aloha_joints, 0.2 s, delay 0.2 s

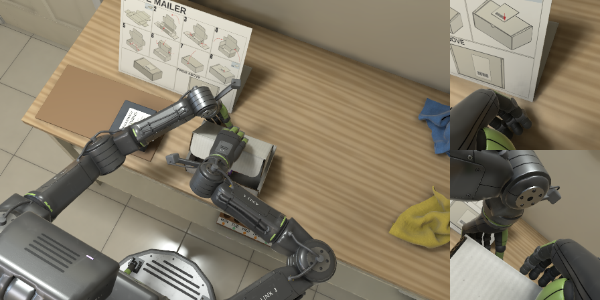R joints 76 32 -81 118 31 -85 76, 509 -56 972, 24 2 -97, 96 11 24, 52, tips 15 14 124, 21 80 125, 4 82 125, -13 78 121, -27 80 109. L joints 60 1 -46 56 31 -86 95, 630 0 860, -4 -55 -84, -59 -66 46, 36, tips 17 -22 124, 21 -73 125, 4 -73 125, -12 -73 122, -28 -76 109. Torso joints 409. Base. Camera 126 -263 2058, 32 18 -93, 48 -88 0
[1.049, 0.013, -0.799, 0.972, 0.533, -1.496, 1.653, 0.37, 0.017, -0.022, 0.124, 0.021, -0.073, 0.125, 0.004, -0.073, 0.125, -0.012, -0.073, 0.122, -0.028, -0.076, 0.109, 1.334, 0.567, -1.408, 2.062, 0.541, -1.489, 1.332, 0.54, 0.015, 0.014, 0.124, 0.021, 0.080, 0.125, 0.004, 0.082, 0.125, -0.013, 0.078, 0.121, -0.027, 0.080, 0.109, 0.409, 0.000, 0.000, 0.000]

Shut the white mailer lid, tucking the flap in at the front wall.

[1.048, 0.014, -0.799, 0.973, 0.534, -1.498, 1.652, 0.41, 0.014, -0.019, 0.124, 0.021, -0.073, 0.125, 0.004, -0.073, 0.125, -0.012, -0.073, 0.121, -0.028, -0.076, 0.109, 1.296, 0.582, -1.454, 2.111, 0.351, -1.468, 1.396, 0.43, 0.016, 0.021, 0.123, 0.021, 0.076, 0.125, 0.004, 0.078, 0.125, -0.013, 0.074, 0.121, -0.028, 0.077, 0.109, 0.409, 0.000, 0.000, 0.000]
